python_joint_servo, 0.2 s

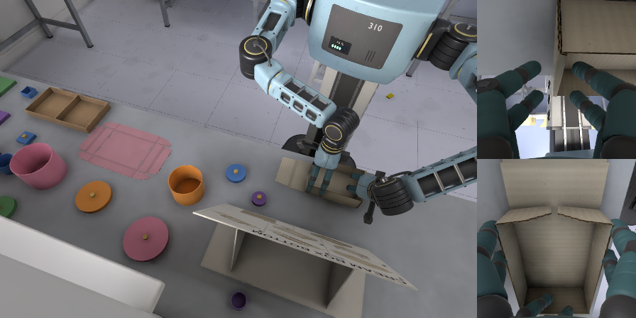R joints 80 0 -93 81 -99 85 67, 417 87 45, 0 0 -100, -97 -25 0, 109, tips 19 -65 131, 19 61 132, -19 60 132, -19 -65 131. L joints 91 48 -112 89 -58 90 -39, 386 216 52, -57 -19 -80, 29 -96 2, 31, tips 18 23 131, 19 -23 131, -19 -23 131, -19 23 131. Torso joints 654. Base. Camera 930 138 781, -46 -32 -82, -56 83 -1
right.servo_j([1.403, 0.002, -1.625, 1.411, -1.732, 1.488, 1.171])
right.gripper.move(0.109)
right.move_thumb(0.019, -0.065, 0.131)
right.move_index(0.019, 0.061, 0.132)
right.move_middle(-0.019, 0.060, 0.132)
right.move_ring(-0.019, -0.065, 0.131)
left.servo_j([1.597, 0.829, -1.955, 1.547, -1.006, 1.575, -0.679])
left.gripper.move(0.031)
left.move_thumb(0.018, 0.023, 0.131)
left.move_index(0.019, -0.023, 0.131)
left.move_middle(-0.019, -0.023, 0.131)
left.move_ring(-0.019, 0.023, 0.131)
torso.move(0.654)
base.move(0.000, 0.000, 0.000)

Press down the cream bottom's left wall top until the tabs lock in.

right.servo_j([1.402, 0.002, -1.626, 1.410, -1.733, 1.487, 1.170])
right.gripper.move(0.094)
right.move_thumb(0.019, -0.054, 0.134)
right.move_index(0.019, 0.046, 0.135)
right.move_middle(-0.019, 0.041, 0.136)
right.move_ring(-0.019, -0.047, 0.136)
left.servo_j([1.667, 0.901, -1.988, 1.776, -1.248, 1.414, -0.553])
left.move_thumb(0.018, 0.024, 0.131)
left.move_index(0.019, -0.024, 0.130)
left.move_middle(-0.019, -0.024, 0.131)
left.move_ring(-0.019, 0.023, 0.132)
